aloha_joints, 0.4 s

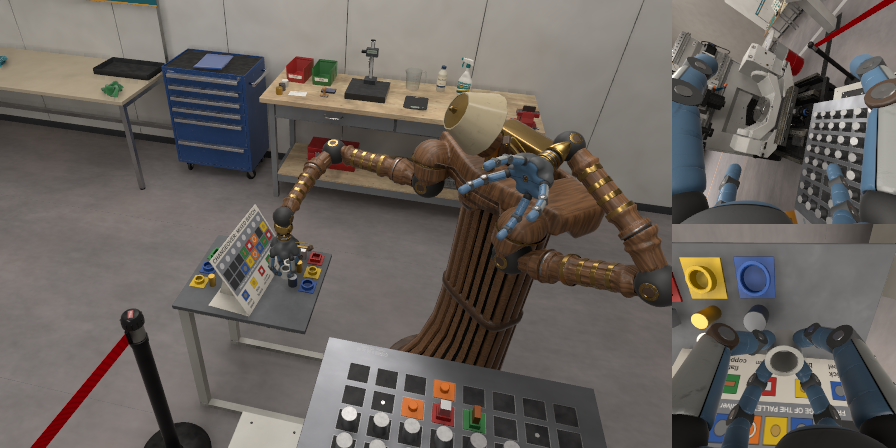R joints 65 89 -104 105 -94 76 -146, 638 -399 913, -1 1 -100, 99 12 0, 38, tips 0 -29 178, 29 0 179, 0 29 179, -28 0 178. L joints 98 111 1 132 -75 100 -39, 336 337 1656, 95 16 -28, 10 -97 -22, 195, tips 0 110 179, 110 0 179, 0 -110 179, -110 0 179. Torso joints 336. Base. Camera 1164 1062 2346, -37 -71 -61, -90 44 3
[1.703, 1.940, 0.021, 2.305, -1.317, 1.745, -0.672, 1.00, 0.000, 0.110, 0.179, 0.110, 0.000, 0.179, 0.000, -0.110, 0.179, -0.110, 0.000, 0.179, 1.135, 1.559, -1.821, 1.832, -1.641, 1.330, -2.556, 0.19, 0.000, -0.029, 0.178, 0.029, 0.000, 0.179, 0.000, 0.029, 0.179, -0.028, 0.000, 0.178, 0.336, 0.000, 0.000, 0.000]

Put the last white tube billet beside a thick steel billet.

[1.703, 1.939, 0.020, 2.308, -1.318, 1.744, -0.671, 1.00, 0.000, 0.110, 0.179, 0.110, 0.000, 0.179, 0.000, -0.110, 0.179, -0.110, 0.000, 0.179, 1.194, 1.497, -1.883, 1.729, -1.697, 1.275, -2.694, 0.12, 0.000, -0.008, 0.168, -0.002, -0.001, 0.160, 0.001, -0.002, 0.161, 0.000, 0.000, 0.162, 0.337, 0.000, 0.000, 0.000]
